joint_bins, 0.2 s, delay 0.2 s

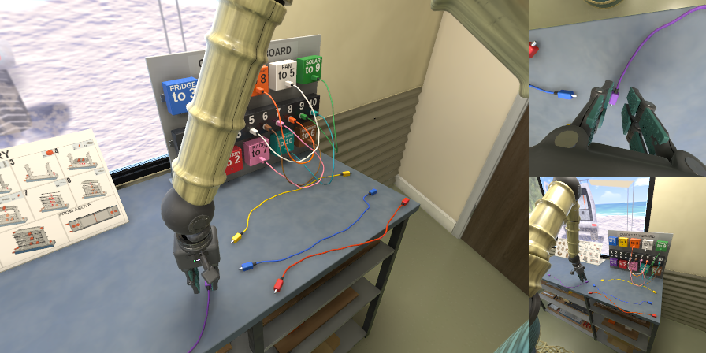R joints 132 -6 27 117 -67 -24 114, 625 11 913, 15 -6 -99, 48 88 2, 26. Torso joints 706. Camera 230 162 1439, 64 -54 -55, -66 -75 -3

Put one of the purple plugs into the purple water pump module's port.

123 124 123 126 122 134 134 59 129
